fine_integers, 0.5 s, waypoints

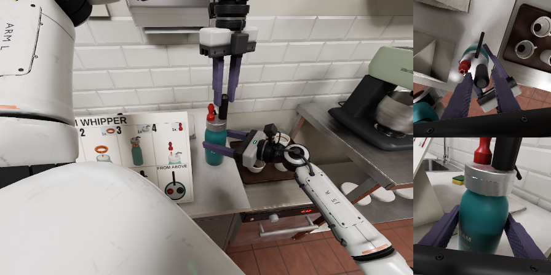R 434 303 1020, -15 97 -21, 99 16 0, 78. L 451 282 1173, 0 0 -100, 96 -27 0, 36. Base. Head 43 41. Camera 132 57 1366, 55 51 -66, 68 -73 0
43350,30296,102003,-12347,-14403,-9945,7752,45094,28224,117342,25054,18907,-40,3594,0,0,0,7455,7232

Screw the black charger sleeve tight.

43353,30308,101989,-12386,-14388,-9915,6687,45108,28256,117321,16093,26935,-6,1694,-2,3,1,7449,7227
